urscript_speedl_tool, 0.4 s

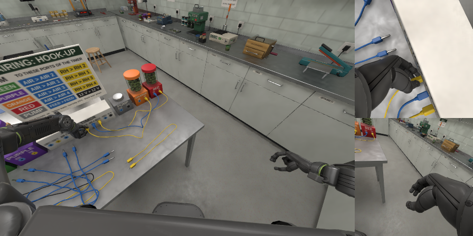R 415 510 173, -37 93 6, 16 0 99, 21, tips 12 23 104, 20 57 105, 5 56 105, -8 33 56, -18 33 51. L -569 606 420, 19 65 73, 50 -71 50, 7, tips 11 -29 103, 21 -48 105, 5 -49 105, -8 -36 47, -18 -35 42. Base. Head 4 50. Camera 651, 0 77 64, 100 0 0

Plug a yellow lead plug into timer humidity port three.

speedl(in_tool([-0.001, -0.001, 0.000, 0.00, 0.00, 0.00]), a=5) # right
rq_move(189) # right
set_thumb([0.000, 0.000, 0.000]) # right
set_index([0.000, 0.000, 0.000]) # right
set_middle([0.000, 0.000, 0.000]) # right
set_ring([0.000, 0.000, 0.000]) # right
set_little([0.000, 0.000, 0.000]) # right
speedl(in_tool([0.008, 0.005, 0.004, 0.04, 0.01, -0.07]), a=5) # left
rq_move(255) # left
set_thumb([0.000, 0.000, 0.000]) # left
set_index([0.000, 0.000, 0.000]) # left
set_middle([0.000, 0.000, 0.000]) # left
set_ring([0.000, 0.000, 0.000]) # left
set_little([0.000, 0.000, 0.000]) # left
set_base([0.000, 0.000, 0.000])
set_head([0.00, 0.00])
